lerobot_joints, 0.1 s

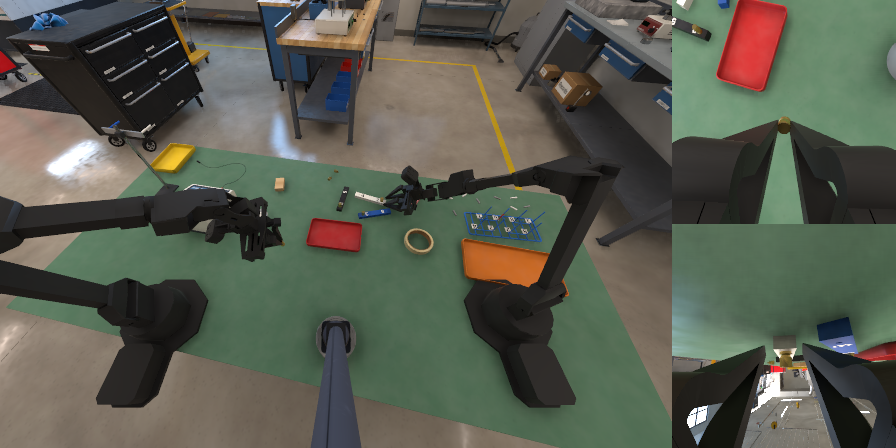R joints 20 25 117 96 38 -131, 465 -191 871, 30 76 -58, -93 36 0, 33. L joints 64 -12 121 0 51 158, 214 154 996, 15 -31 -94, -99 -9 -13, 11. Head 0 55. Camera -88 0 1508, 57 0 -82, 0 -100 0
{"right_j1.pos": 19.8, "right_j2.pos": 25.1, "right_j3.pos": 116.7, "right_j4.pos": 96.0, "right_j5.pos": 38.4, "right_j6.pos": -131.1, "right_grip.pos": 51, "left_j1.pos": 64.0, "left_j2.pos": -11.9, "left_j3.pos": 120.7, "left_j4.pos": 0.1, "left_j5.pos": 50.7, "left_j6.pos": 158.2, "left_grip.pos": 16, "pan.pos": 0.0, "tilt.pos": 55.0}

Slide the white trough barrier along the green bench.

{"right_j1.pos": 19.8, "right_j2.pos": 25.8, "right_j3.pos": 116.7, "right_j4.pos": 97.1, "right_j5.pos": 38.5, "right_j6.pos": -132.6, "right_grip.pos": 51, "left_j1.pos": 64.0, "left_j2.pos": -11.9, "left_j3.pos": 120.7, "left_j4.pos": 0.1, "left_j5.pos": 50.7, "left_j6.pos": 158.2, "left_grip.pos": 1, "pan.pos": 0.0, "tilt.pos": 55.0}
